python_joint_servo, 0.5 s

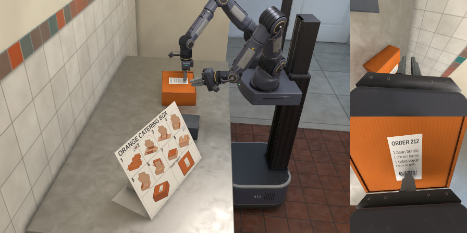R joints -26 54 -4 87 -20 48 37, 493 -10 103, 0 0 -100, 1 -100 0, 0. L joints 40 19 10 135 -58 -42 100, 465 261 215, 86 -33 -38, 41 0 91, 12. Torso joints 557. Base. Camera 592 1837 1046, -2 -83 -55, -100 1 2
right.servo_j([-0.455, 0.950, -0.077, 1.522, -0.346, 0.840, 0.649])
right.gripper.move(0.000)
left.servo_j([0.702, 0.337, 0.177, 2.355, -1.006, -0.738, 1.743])
left.gripper.move(0.012)
torso.move(0.557)
base.move(0.000, 0.000, 0.000)

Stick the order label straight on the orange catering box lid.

right.servo_j([-0.450, 0.971, -0.080, 1.522, -0.348, 0.819, 0.651])
left.servo_j([0.697, 0.339, 0.179, 2.354, -0.998, -0.736, 1.738])
